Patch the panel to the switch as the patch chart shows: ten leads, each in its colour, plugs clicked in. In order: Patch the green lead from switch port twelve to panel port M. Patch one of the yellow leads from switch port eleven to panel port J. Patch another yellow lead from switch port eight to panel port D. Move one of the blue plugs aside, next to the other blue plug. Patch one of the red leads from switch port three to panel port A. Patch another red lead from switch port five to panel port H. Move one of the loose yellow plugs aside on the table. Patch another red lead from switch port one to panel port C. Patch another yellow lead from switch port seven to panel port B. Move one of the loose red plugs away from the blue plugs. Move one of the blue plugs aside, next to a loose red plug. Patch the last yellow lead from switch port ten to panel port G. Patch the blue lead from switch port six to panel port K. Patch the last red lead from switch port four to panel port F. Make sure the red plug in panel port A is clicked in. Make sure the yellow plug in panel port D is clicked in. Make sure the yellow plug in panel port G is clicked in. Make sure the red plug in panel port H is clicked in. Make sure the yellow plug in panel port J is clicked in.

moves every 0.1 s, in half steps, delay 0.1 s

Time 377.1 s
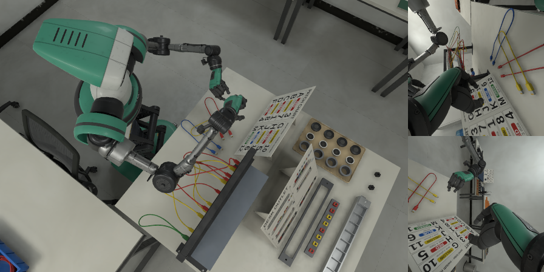C569 R538735365561579508486501599016t515525624i515569626m506544574r490540566l478539559e466751303 L528785412566561456555500583016t515475624i515432626m506456574r490460566l479461559e443784488

R490478488499506508500 L497538467500516500500
R488472484498508510500 L498554453500524498500
R486466484500512512500 L498570439498532500500
R486466486500518514500 L495576430498534500500
R488478488500520512500 L494580426500534500500
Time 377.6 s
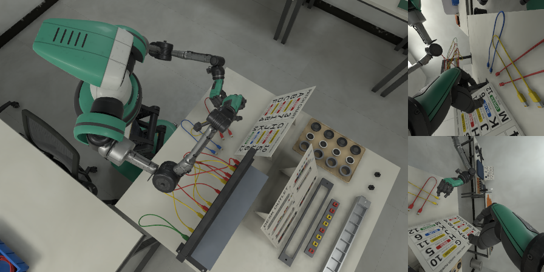C569 R535729361555583504493500600016t515525624i515569626m506544574r490540566l478539559e467747302 L526798401557560444570501571016t515475624i515432626m506456574r490460566l479461559e447786482

R489496490499520506500 L492574426500534498500
R486528489500516500500 L493564432498530498500
R480554487501512496500 L492556440500526500500
R476572484499508494500 L492546452500520500500
R477574482499504494500 L492534462500516500500
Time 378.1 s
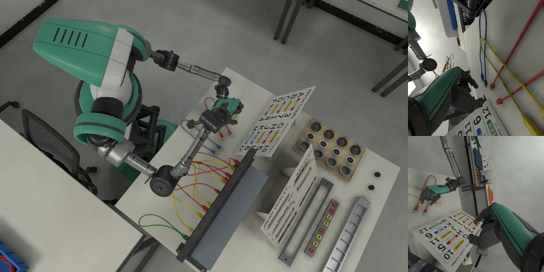C569 R532734358553584496507500600016t515525624i515569626m506544574r490540566l478539559e464749299 L524815383541559430586500551016t515475624i515432626m506456574r490460566l479461559e454789468

R482560487499502494500 L494522477500510500500
R487538492 L496512485500506500500
R492516497 L499506494
R498506500500500500500
hold
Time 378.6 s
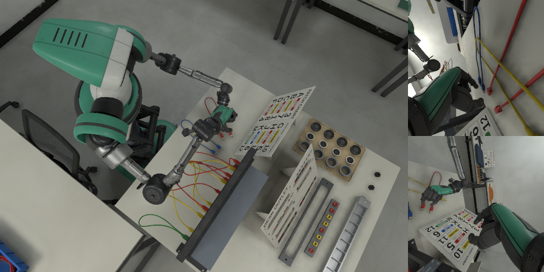C569 R528745355556582495509501600016t515525624i515569626m506544574r490540566l478539559e456759293 L523819378536559427590500545016t515475624i515432626m506456574r490460566l479461559e457788462

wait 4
L500498502
R500500502 L499498504
hold
hold
hold
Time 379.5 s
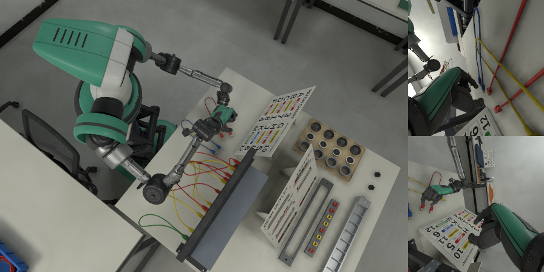C569 R528745356556582495509501600016t515525624i515569626m506544574r490540566l478539559e456759293 L523819379536559428589500545016t515475624i515432626m506456574r490460566l479461559e456788462

L500506498500502500500
L501512494500504500500
L503522492500504500500
L504528490500504500500
L503532492502504500500
L501526496
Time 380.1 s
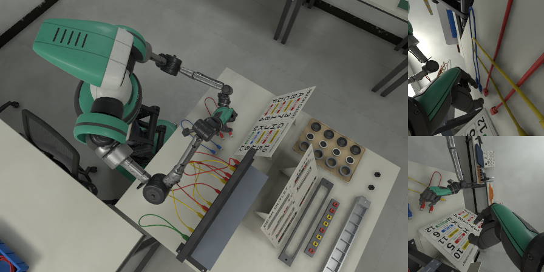C569 R528745356556582495509501600016t515525624i515569626m506544574r490540566l478539559e456759293 L523823378534559427591500542016t515475624i515432626m506456574r490460566l479461559e458788460

L500518500
L500512500
L500506500
hold
hold
